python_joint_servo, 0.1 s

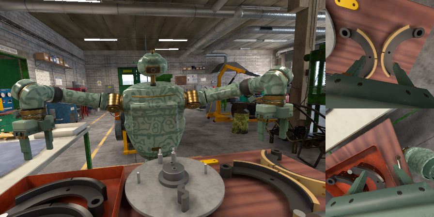R joints 140 66 -120 97 -113 111 -91, 510 -413 153, -1 -1 -100, -99 14 1, 74. L joints 134 65 -113 89 -117 117 -11, 528 435 164, -1 0 -100, -11 99 0, 78. Torso joints 201. Base. Camera 1040 13 358, -99 4 -14, 5 100 -4
right.servo_j([2.440, 1.159, -2.095, 1.692, -1.972, 1.945, -1.589])
right.gripper.move(0.074)
left.servo_j([2.345, 1.140, -1.970, 1.552, -2.044, 2.036, -0.195])
left.gripper.move(0.078)
torso.move(0.201)
base.move(0.000, 0.000, 0.000)

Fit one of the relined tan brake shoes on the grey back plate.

right.servo_j([2.439, 1.158, -2.095, 1.691, -1.972, 1.944, -1.589])
left.servo_j([2.285, 1.218, -1.987, 1.550, -2.052, 1.948, -0.294])
